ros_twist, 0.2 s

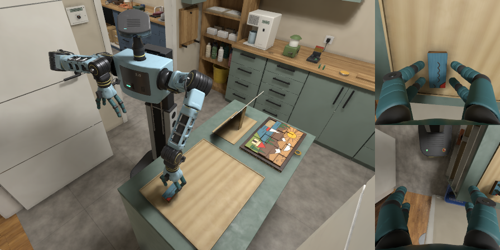R 347 29 1169, 0 0 -100, 0 100 0, 112, tips 19 -66 131, 19 66 131, -19 66 131, -19 -66 131. L 439 428 923, 0 0 -100, 14 99 0, 48, tips 19 32 131, 19 -32 131, -19 -32 131, -19 32 131. Base. Camera 902 726 1787, -67 -33 -66, -46 89 2

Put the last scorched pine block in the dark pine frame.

right_twist: {linear: {x: 0.000, y: 0.000, z: 0.000}, angular: {x: 0.00, y: 0.00, z: 0.00}}
right_gripper: {position: 0.112}
right_thumb: {thumb_x: 0.000, thumb_y: 0.000, thumb_z: 0.000}
right_index: {index_x: 0.000, index_y: 0.000, index_z: 0.000}
right_middle: {middle_x: 0.000, middle_y: 0.000, middle_z: 0.000}
right_ring: {ring_x: 0.000, ring_y: 0.000, ring_z: 0.000}
left_twist: {linear: {x: 0.004, y: 0.004, z: -0.081}, angular: {x: 0.00, y: 0.00, z: 0.00}}
left_gripper: {position: 0.053}
left_thumb: {thumb_x: 0.000, thumb_y: 0.014, thumb_z: 0.000}
left_index: {index_x: 0.000, index_y: -0.017, index_z: 0.000}
left_middle: {middle_x: 0.000, middle_y: -0.008, middle_z: 0.000}
left_ring: {ring_x: 0.000, ring_y: 0.013, ring_z: 0.000}
cmd_vel: {linear: {x: 0.000, y: 0.000}, angular: {z: 0.00}}
